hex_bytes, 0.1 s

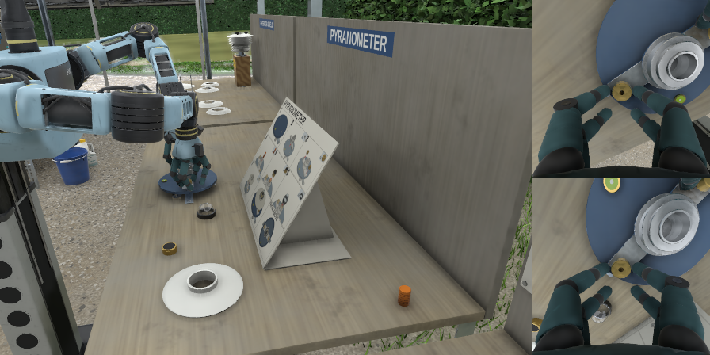R -226 444 985, -2 100 2, 60 0 80, 29, tips 19 -23 131, 19 22 131, -19 21 131, -19 -21 131. L -281 444 1130, 2 100 -2, -41 -1 -91, 28, tips 18 22 131, 19 -22 131, -19 -21 131, -19 21 131. Base. Camera 498, -1 41 91, 100 3 0

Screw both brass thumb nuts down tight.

7FF8047FB8017F5800BE7800800800800800800800800800800800800800800800800800800C00800800800800800800800800800800800800800800800
